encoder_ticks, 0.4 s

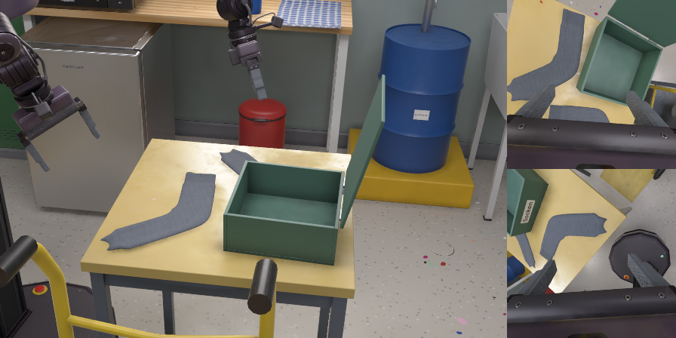R joints 67 85 -94 136 -48 -20 -8, 348 -222 255, 26 27 -93, -64 -67 -38, 110. L joints 87 26 -100 67 -57 -5 -30, 670 122 280, 34 -15 -93, 29 -92 25, 110. Torso joints 945. Base. Camera 947 -1239 862, -18 85 -50, 98 22 3
2808,3017,975,3591,1505,1823,1960,110,3032,2342,907,2806,1401,1991,1706,110,945,0,0,2048

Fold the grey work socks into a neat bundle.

2843,3020,954,3596,1494,1830,1971,110,3043,2344,902,2811,1398,1998,1712,110,925,0,0,2048
